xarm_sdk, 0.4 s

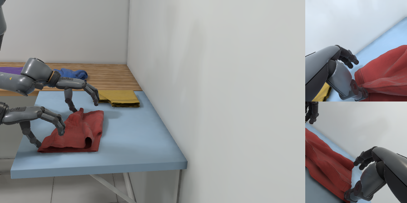R 459 -28 50, 56 0 -83, 83 0 56, 66, tips 17 5 124, 27 88 125, 6 88 125, -16 89 121. L 570 215 54, 41 -1 -91, -91 0 -41, 66, tips 17 -5 124, 27 -88 125, 6 -88 125, -16 -89 121. Base. Camera 542 -950 478, 23 92 -32, 97 -22 7
right.set_servo_cartesian([458.6, -27.7, 50.0, 146.1, 0.1, 89.8])
right.set_gripper_position(587)
right.move_thumb(16.8, 5.4, 124.0)
right.move_index(27.3, 88.1, 124.8)
right.move_middle(5.6, 88.2, 124.8)
right.move_ring(-16.3, 88.5, 121.1)
left.set_servo_cartesian([570.3, 215.0, 54.2, -155.6, -0.8, -90.1])
left.set_gripper_position(587)
left.move_thumb(16.8, -5.3, 123.6)
left.move_index(27.3, -87.9, 124.8)
left.move_middle(5.6, -88.2, 124.6)
left.move_ring(-16.3, -88.5, 121.1)
base.move(0.0, 0.0, 0.0)

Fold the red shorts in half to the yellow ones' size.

right.set_servo_cartesian([457.5, -27.4, 52.2, 154.2, 0.2, 89.8])
right.set_gripper_position(662)
right.move_thumb(16.7, 0.6, 124.0)
right.move_index(27.4, 92.1, 124.8)
right.move_middle(5.6, 92.2, 124.8)
right.move_ring(-16.4, 92.5, 121.1)
left.set_servo_cartesian([569.5, 216.0, 56.0, -162.7, -0.5, -90.0])
left.set_gripper_position(657)
left.move_thumb(17.0, -1.1, 123.6)
left.move_index(27.3, -91.1, 124.8)
left.move_middle(5.6, -92.2, 124.6)
left.move_ring(-16.4, -92.5, 121.1)
